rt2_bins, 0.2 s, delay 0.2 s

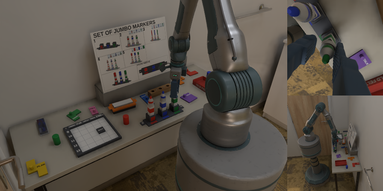R 394 -192 109, 2 0 -100, 52 -85 1, 36. Base. Camera -233 610 784, 60 -56 -57, -70 -72 -2

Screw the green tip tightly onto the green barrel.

0 132 132 128 128 129 204 154 128 128 128
